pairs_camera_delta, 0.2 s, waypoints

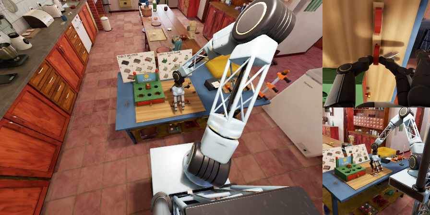R 133 -72 991, 0 58 81, 19 80 -57, 10, tips 0 -19 175, 30 110 168, 0 15 177, -30 108 170. Base. Camera 860, 0 -57 -82

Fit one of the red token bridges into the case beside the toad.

position x=-2 y=-29 z=-37 rotation rx=+0.0 ry=-0.1 rz=+0.0 grip=-10 thumb thumb_x=+0 thumb_y=+5 thumb_z=-2 index index_x=+0 index_y=-8 index_z=+5 middle middle_x=+0 middle_y=-9 middle_z=-4 ring ring_x=+0 ring_y=+0 ring_z=+0 | base forward=+0 left=+0 turn_left=+0.0
